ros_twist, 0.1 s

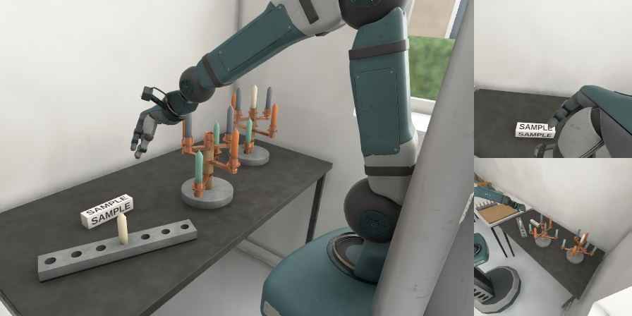R 562 223 1030, 9 46 -88, 98 -20 0, 18, tips 15 23 124, 15 70 126, 6 43 74. Base. Camera -144 509 1342, 69 -60 -40, -63 -77 7

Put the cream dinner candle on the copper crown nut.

twist: {linear: {x: -0.043, y: 0.078, z: -0.206}, angular: {x: 0.00, y: 0.00, z: 0.15}}
gripper: {position: 0.018}
thumb: {thumb_x: 0.000, thumb_y: 0.000, thumb_z: 0.000}
index: {index_x: 0.000, index_y: 0.000, index_z: 0.000}
middle: {middle_x: 0.000, middle_y: 0.000, middle_z: 0.000}
cmd_vel: {linear: {x: 0.000, y: 0.000}, angular: {z: 0.00}}
